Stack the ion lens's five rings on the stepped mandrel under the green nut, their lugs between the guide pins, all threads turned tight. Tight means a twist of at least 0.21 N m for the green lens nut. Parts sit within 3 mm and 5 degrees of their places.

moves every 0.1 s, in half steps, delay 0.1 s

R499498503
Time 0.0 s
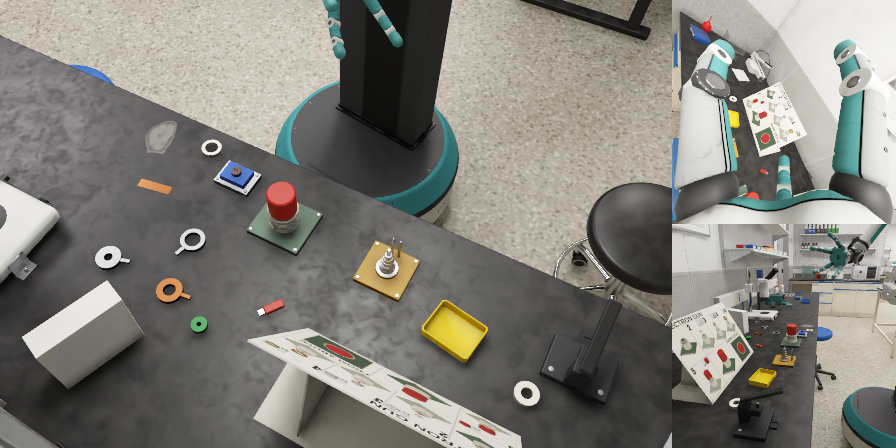C557 R514670462542507410410516459158t500410647i585472647m553573647r447573647l415472647e508588582

B502503500
B507511500
B513521501
B519532501
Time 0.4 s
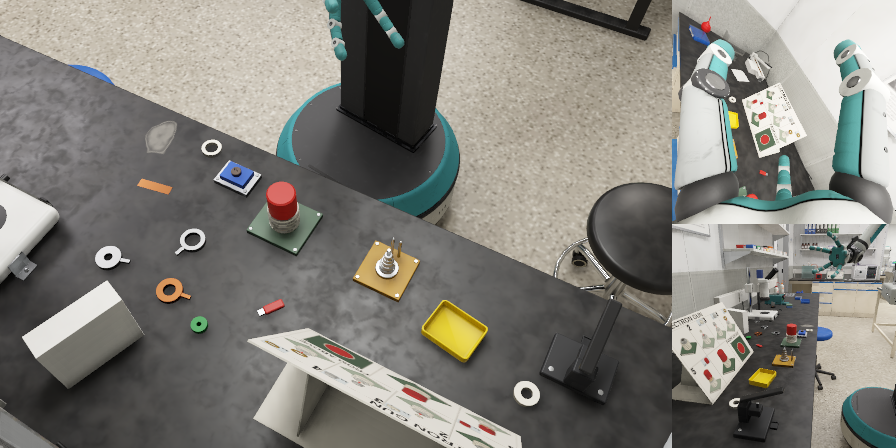C557 R514669460542507410410516459158t500410647i585472647m553573647r447573647l415472647e508588580

B524541501
B529547501
B531551502
B532553502
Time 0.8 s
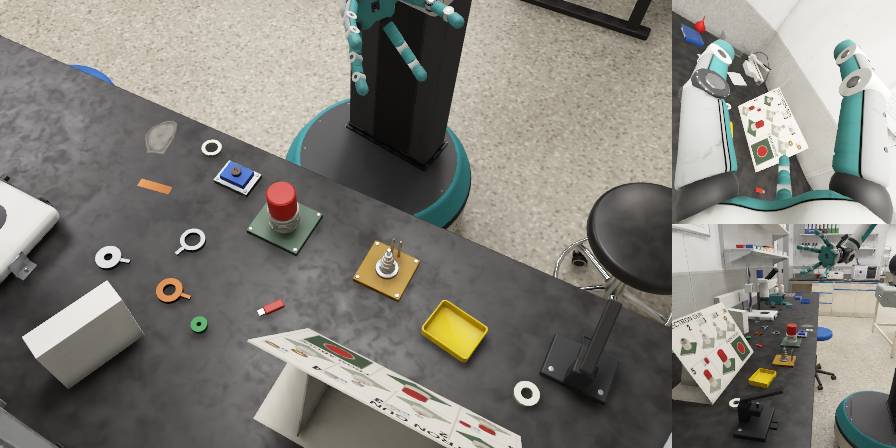C557 R524669439542507410410516459158t500410647i585472647m553573647r447573647l415472647e516588562

B533553501
B532551501
B528547502
B524541501
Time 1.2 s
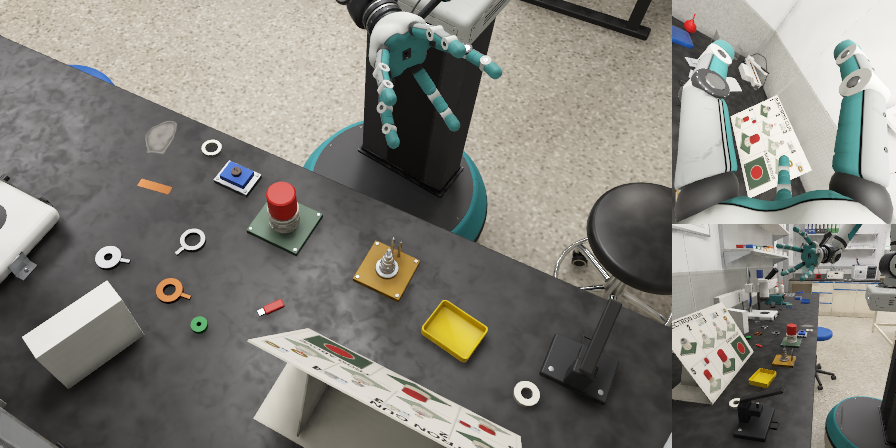C557 R534670413543507410410516459158t500410647i585472647m553573647r447573647l415472647e526588537

B520532501
B514522501
B507512500
hold
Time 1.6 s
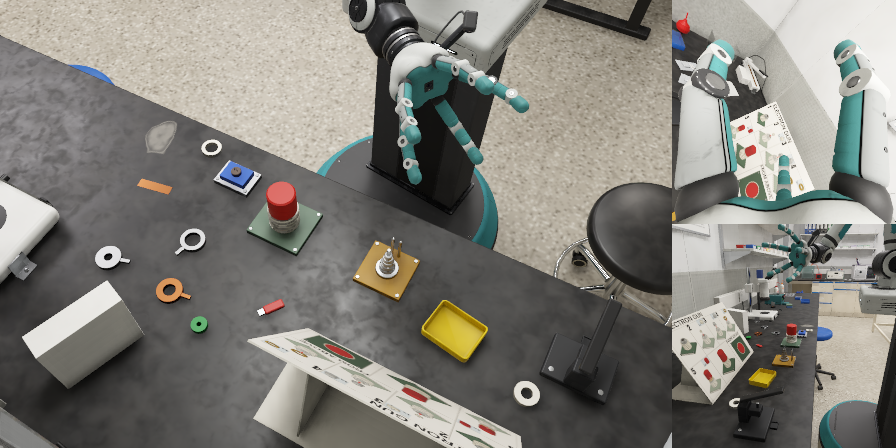C557 R540670400543507410411516458158t500410647i585472647m553573647r447573647l415472647e533588521

hold
hold
hold
hold
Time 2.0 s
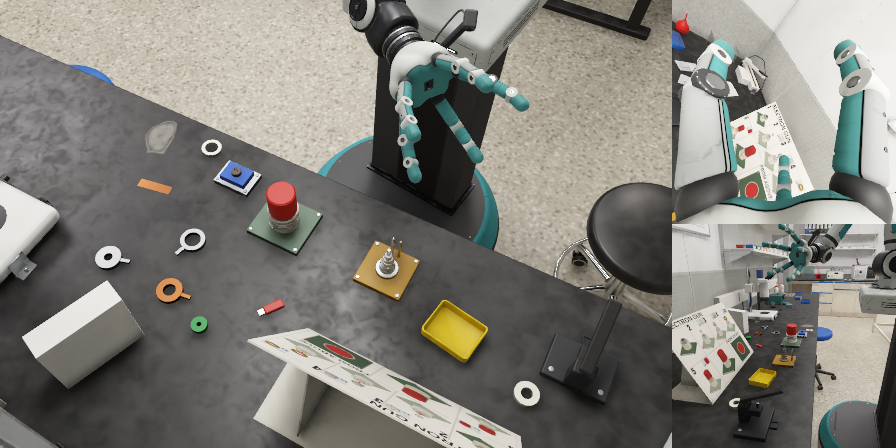C557 R540669400543507410411516458158t500410647i585472647m553573647r447573647l415472647e533588520

hold
hold
hold
R483496499499502504500t500503500i497501500m498497500r502497500l503501500
R465496495501502508500t500507500i493502500m496494500r504494500l507502500
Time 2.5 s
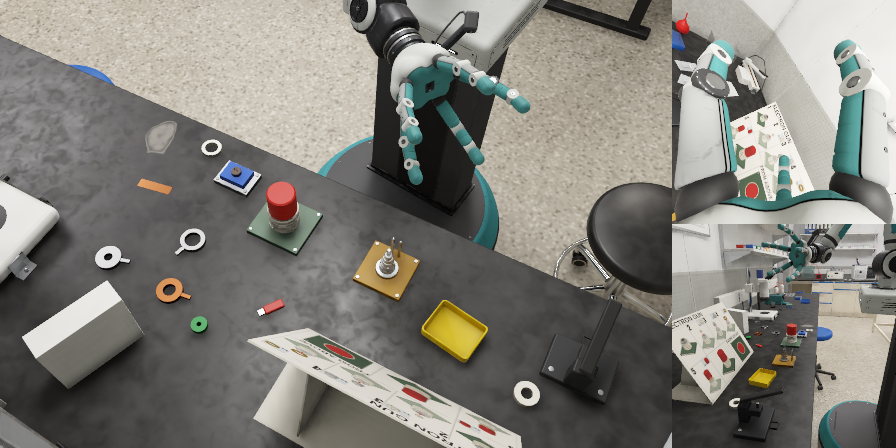C557 R540670400543507410411516458158t500410647i585472647m553573647r447573647l415472647e533588520

R441508492502504514500t500510500i491503500m495492500r505492500l509503500
R421524490506504519500t500510500i490503500m494492500r506492500l510503500
R405542493510500524500t500509500i490503500m494492500r506492500l510503500
R398556496514496529500t500506500i490503500m494492500r506492500l510503500
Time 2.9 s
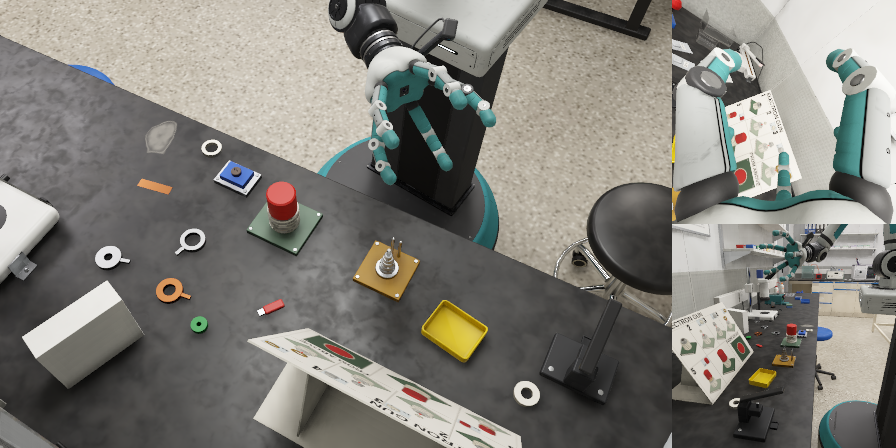C557 R528672398540514409408508461143t500421647i575475647m547564647r453564647l425475647e531588517

R397568500518492534500t500505500i490504500m494491500r506491500l510504500
R401574505519486538500t500505500i490504500m494491500r506491500l510504500
R404578510517480541500t500507500i490504500m493491500r507491500l510504500
R409580511518474542500t500508500i489503500m493491500r507491500l511503500
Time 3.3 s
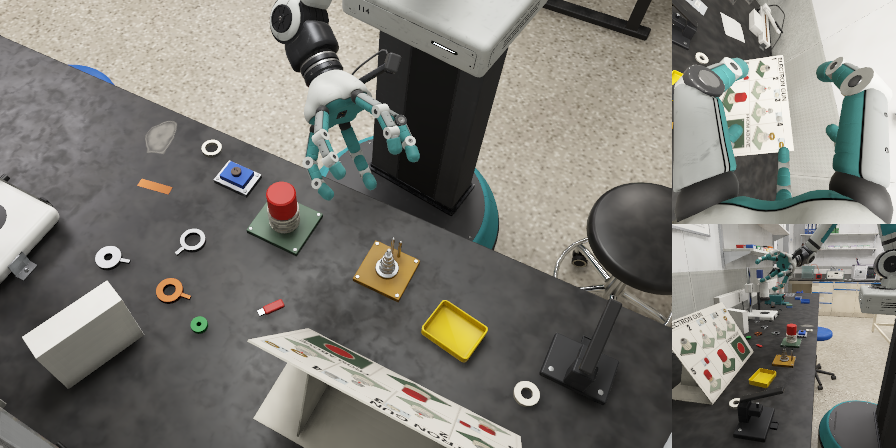C557 R506687397540534415412489454120t500429647i563480647m539554647r461554647l437480647e521592507

R412582514521470544500t500508500i489503500m493491500r507491500l511503500
R415584517521466546500t500508500i489503500m493491500r507491500l511503500
R424580519522466554500t500509500i489504500m493491500r507491500l511504500
R433576520524468560500t500509500i490503500m494491500r506491500l510503500
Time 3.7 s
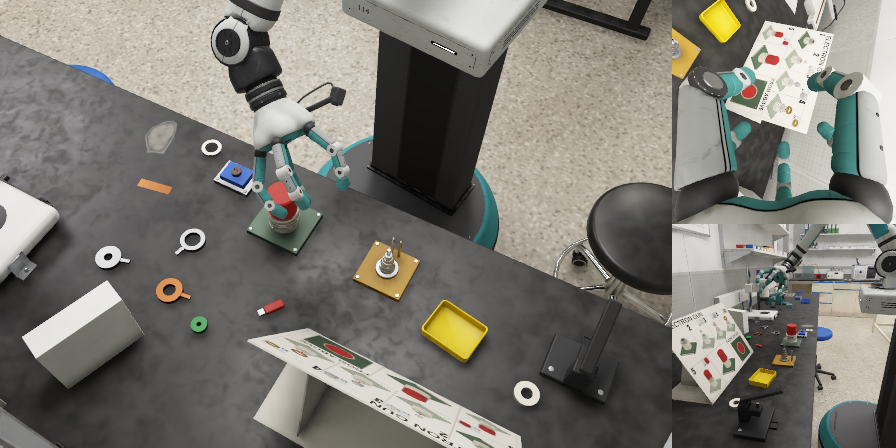C557 R486707400543559431432471433096t500439647i551483647m531543647r469543647l449483647e508598497

R439570520523472564500t500509500i495502500m497496500r503496500l505502500
R443568519520474567500t500509500i496501500m498496500r502496500l504501500
R444572522520472569500t500510500
R443576525520468567500t500506500
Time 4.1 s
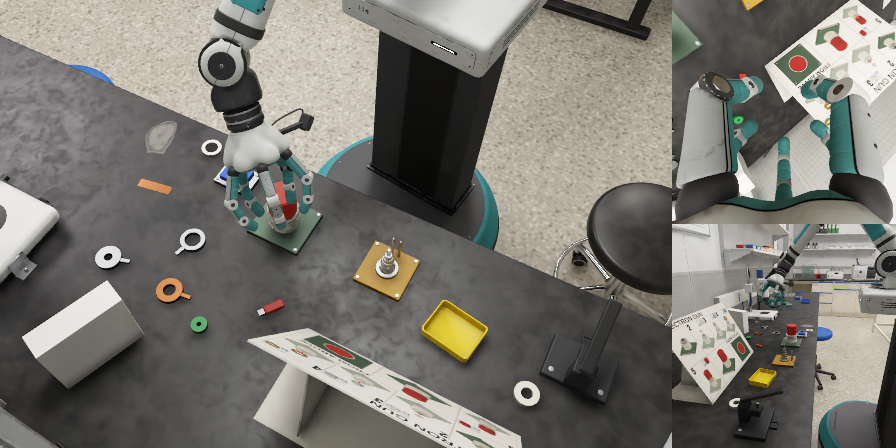C557 R471724404522584451468459415077t500450647i542486647m526536647r474536647l458486647e505602492

R436582529519464559500t500503499i496501499m497497499r503497499l504501499
R432588535520460548500t500502500i500500499m499500500r501500500l500500499
R428590538521458533500
R427590541525460519500t500501500m501501500r499501500l499500500
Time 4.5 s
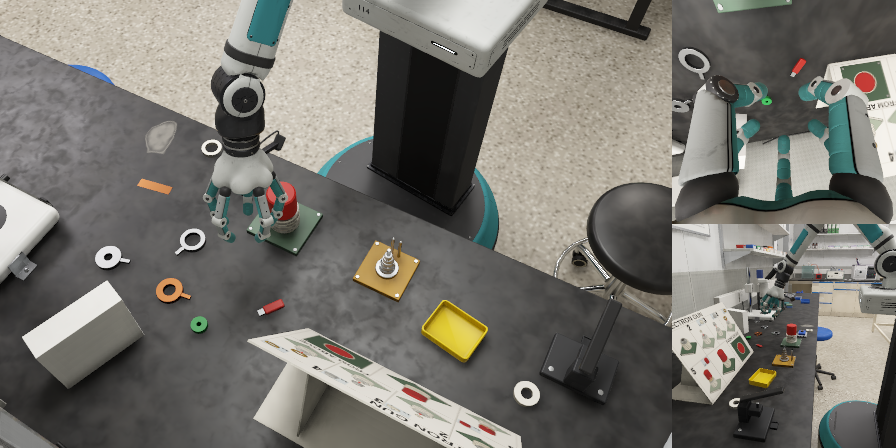C557 R456743410494594466511466406068t500456647i539487646m524533647r476533647l461487646e501608485

R424588546530464507500
R423580548531468498500
R428566549530476494500
R437552546527482493500
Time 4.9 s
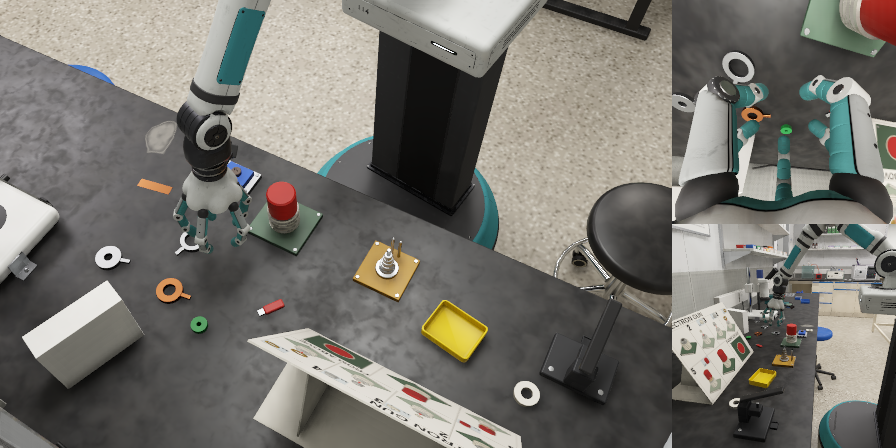C557 R439763420495599484540487409069t500457647i541487646m525534647r475534647l460487646e487623478

R453532536520490496500
R466516526512496498500
R483504514506498500500
R496500506
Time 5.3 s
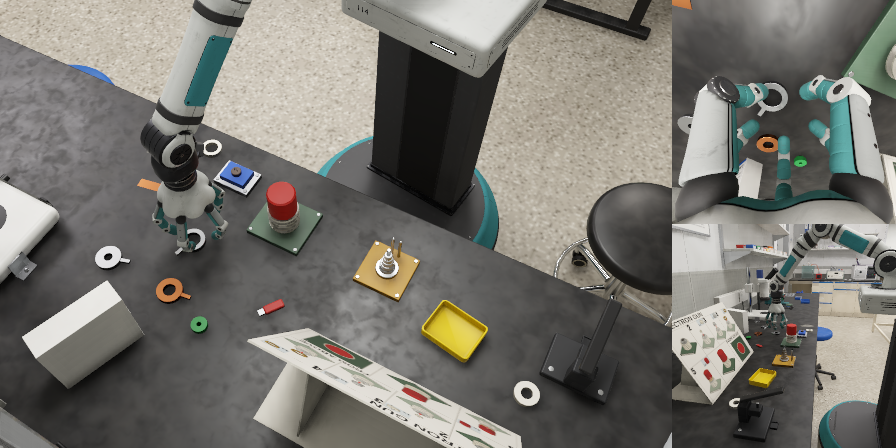C557 R427771428500600499548499412069t500457647i541487646m525534647r475534647l460487646e479634476

hold
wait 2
R503498501
hold
R503496501
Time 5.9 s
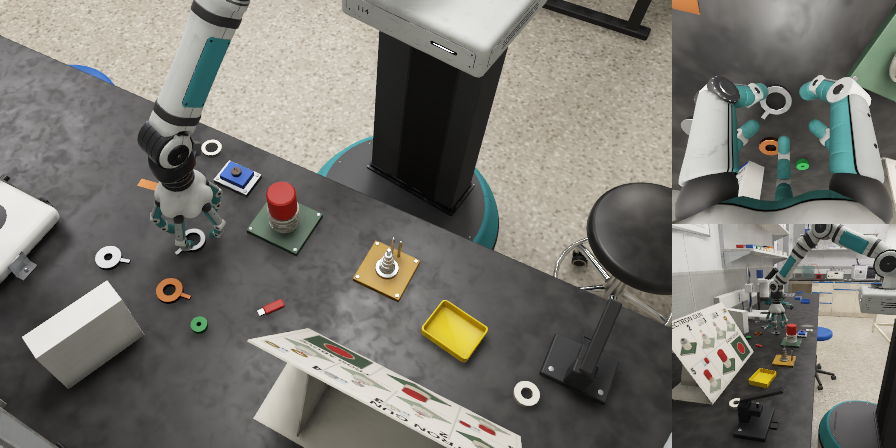C557 R427771429500600500548500412069t500457647i541487646m525534647r475534647l460487646e478635476

hold
hold
hold
R494514502t500504500i498501500m498497500r502497500l503501500
R485532501i496501500l504501500
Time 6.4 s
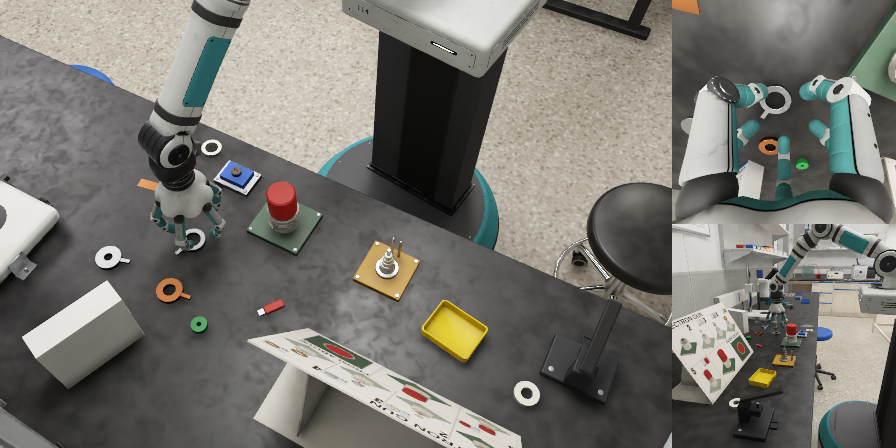C557 R427771428500600500548500412069t500457647i541487646m525534647r475534647l460487646e479634476

R483544499500498500500r502497500
R485546501t500503499i496501499m497496499r503496499l504501499
R492538501t500509497i489504497m492490496r508490496l511504496
R498526501t500500501i500501500m499500500r500501500l500500501
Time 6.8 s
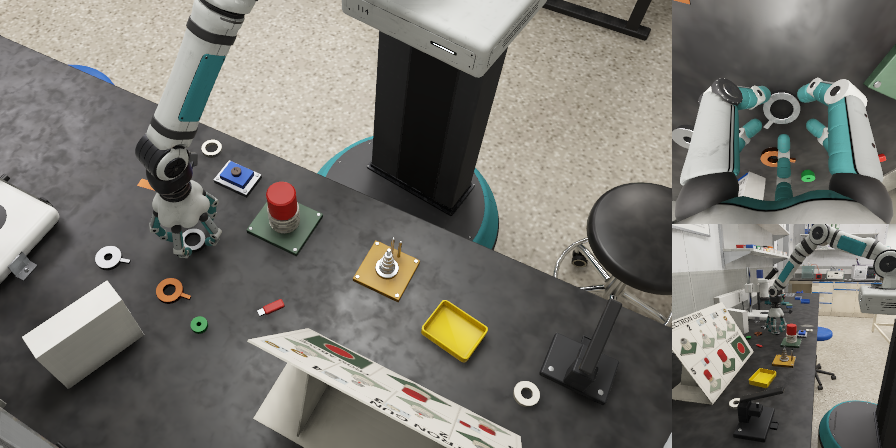C557 R424780428500600500549500413061t500462646i537488646m523531646r477531646l464488646e475642474

R501512502t500497501i502500501m502503501r498503501
R501502502l494498502
Ri502499501
hold
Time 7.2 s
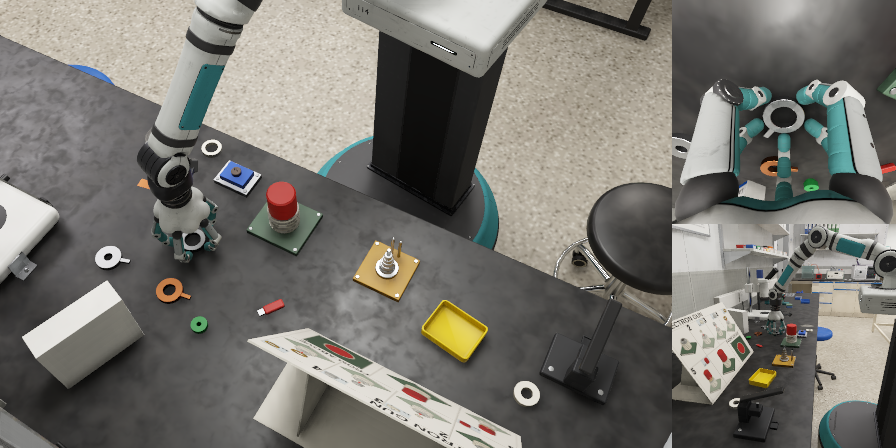C557 R423784428500600500549500413059t500462647i535489646m521530646r478530646l466489646e474645474

Rl498499501
R501502502l498499501
Rm501501501r499501501
hold
Rm502502501
R501504502r498502501l498500501
hold
Rt500502500i499500500m500500501r500499500l500501500
Rt500505500i496501500m497497500r503496500l504502500
Rm497496500l505502500
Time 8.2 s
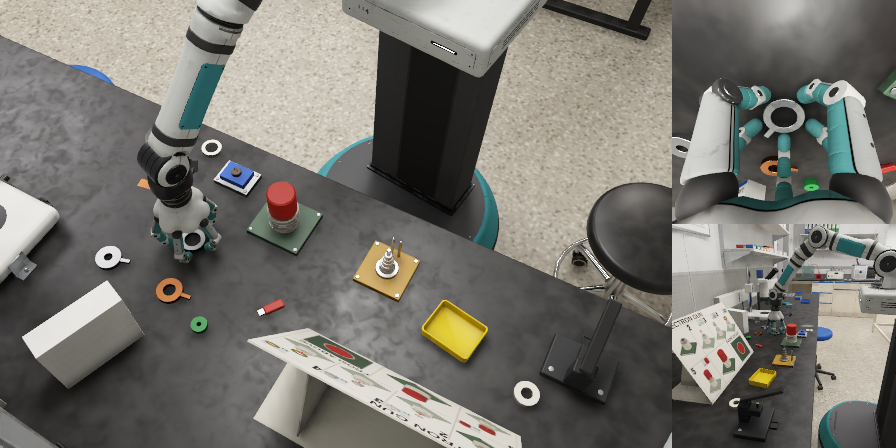C557 R423784428500600500549500413059t500462647i536488646m522530647r478530647l464488647e474645474

Rt500505500i496501500r503496500
Rt500505500i496501500m497496500r503496500l505501500
Rt500505500i496501500m497496500r503496500l505501500
Rt500499500i501500500m500500501r501498500l505501500
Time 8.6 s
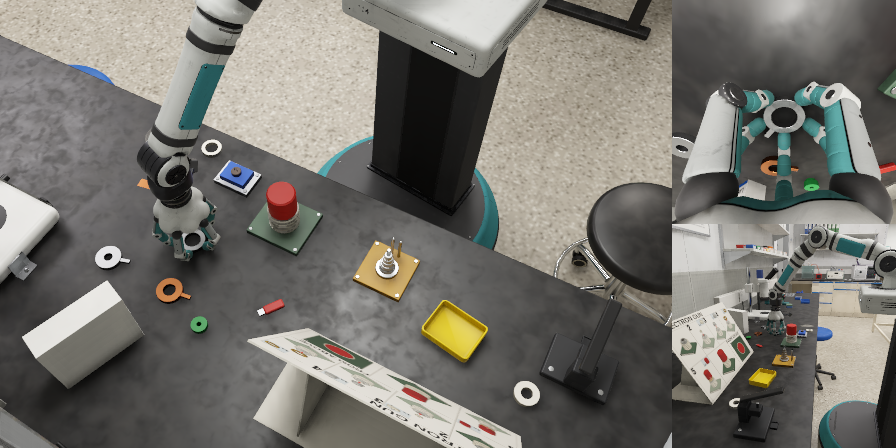C557 R423784428500600500549500413049t500468647i532490647m519526647r481526647l470490647e474645474

Rt500504498i496501498m497497498r502496498l504501498
Rt500509496i489504495m493491495r507491495l510504495
Rt500514494i482506492m489486492r510486492l516506492
R503500503i482506492m489485492r511485492l517506492
R503486503t500513495i482505493
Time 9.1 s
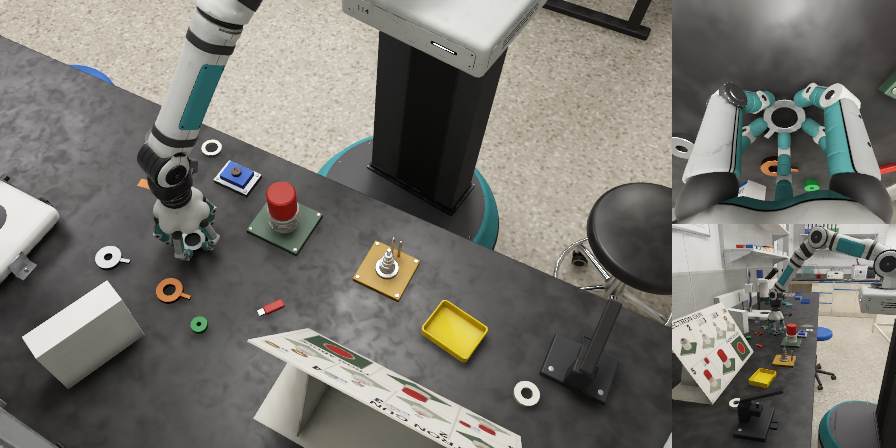C557 R423784428500600500549500413046t500469646i531490646m518525646r482525646l471491646e474645474

R506466500497504503500m490485493
R521444493487518511500i483505493
R541430491478532518500
R549422490470544523500
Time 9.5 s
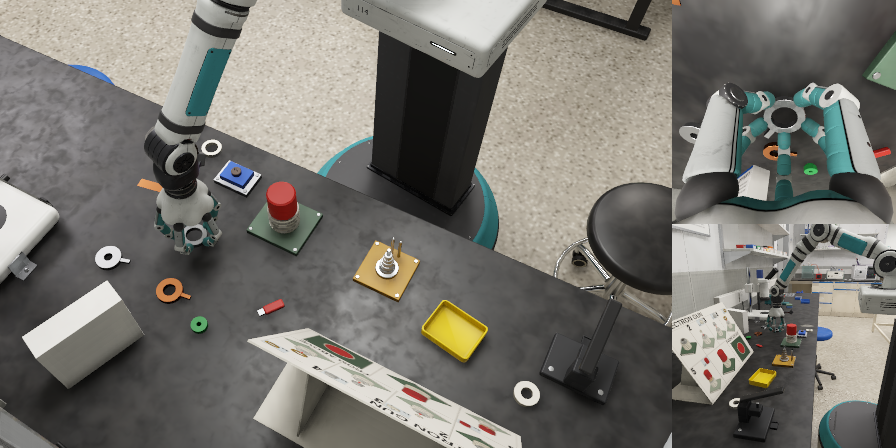C557 R426776427494600494540497409046t500469646i531490646m518525646r483524646l471491646e477638475

R549422490461552523500
R546430493455554517500
R542438495455550511500
R537450496460544507500
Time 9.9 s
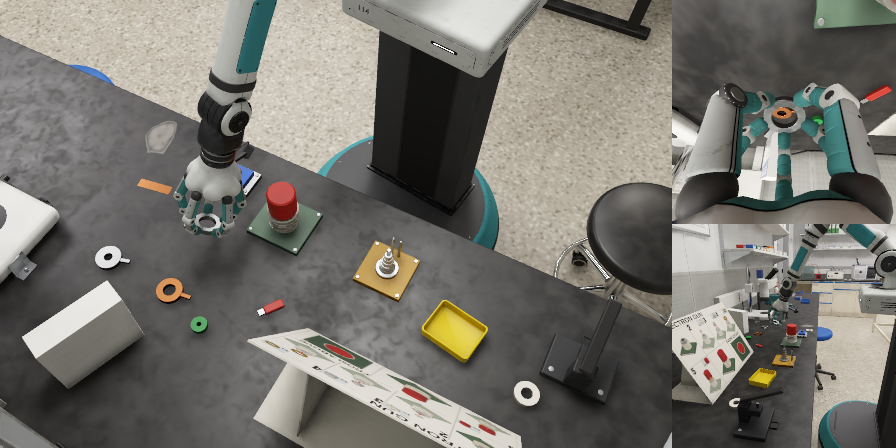C557 R436760424473592471505471404046t500469646i531490646m518525646r483524646l471491646e490618481

R536460495463534502500
R534466493465530497500
R536468495465530495500
R549462495456538489500
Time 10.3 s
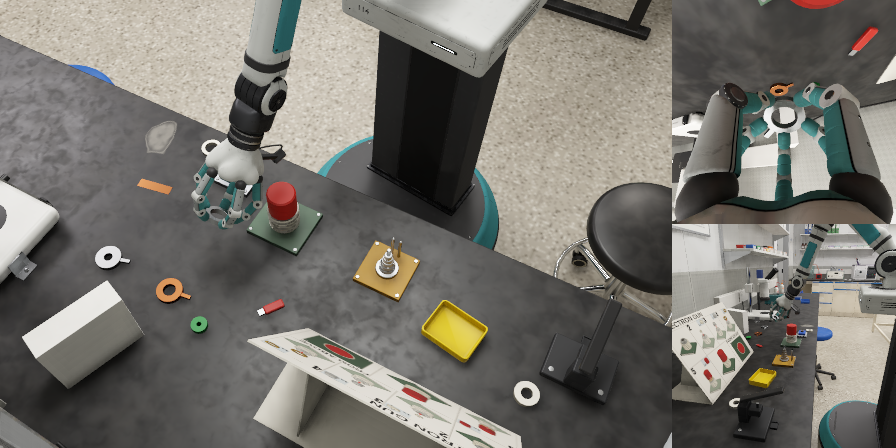C557 R444751422462581456481446418045t500469646i531490646m518525646r483524646l471491646e497610485

R561460495447546479500
R573466493443550468500
R581476490446550457500
R587488488453550446500
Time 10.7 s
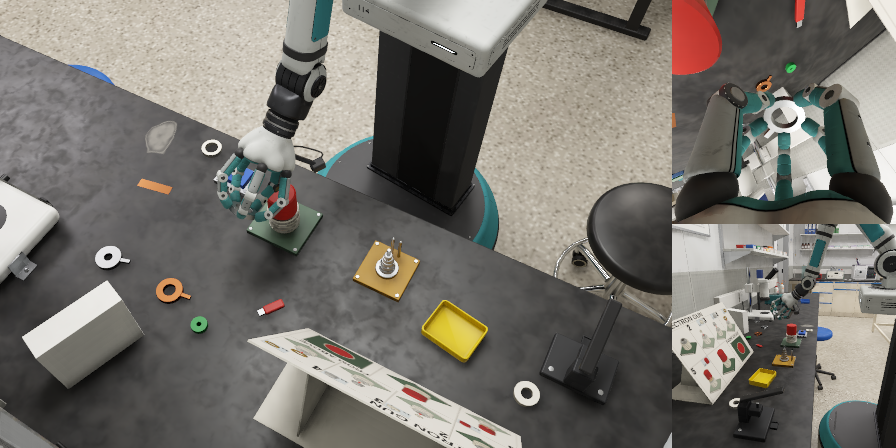C557 R458743420458569441445429456045t500469646i531490646m518525646r483524646l471491646e504605487

R589500488463548438500
R584510487476548434500
R582516488488548432500
R578520489502548434500
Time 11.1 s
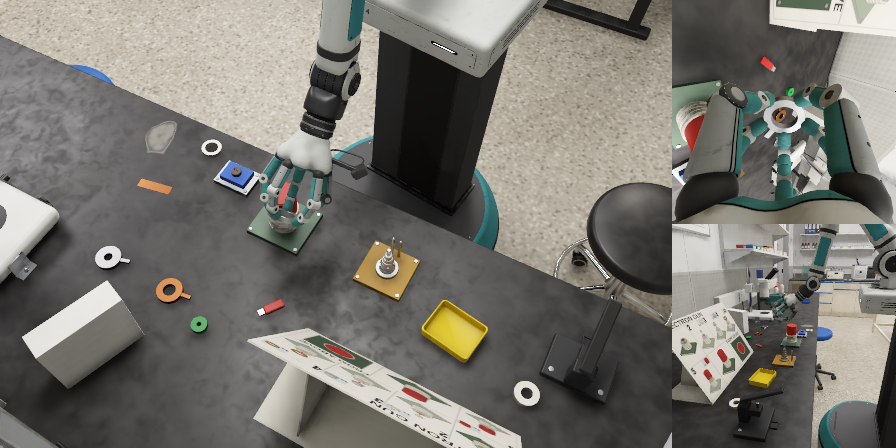C557 R478744417467572439409458499045t500469646i531490646m518525646r483524646l471491646e512603485

R572520489510546440500
R556514490510536455500
R538510494512524471500
R530508496510518480500
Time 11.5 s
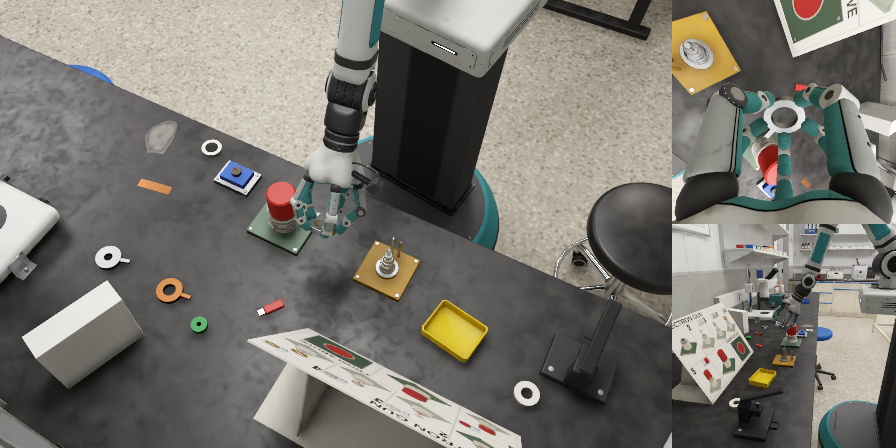C557 R492749415481586452404495528045t500469646i531490646m518525646r483524646l471491646e518602484

R530508496508518480500m491485493r510486493l516505493
R533510498510518480500
R544514492520526477500
R563520488532536470500
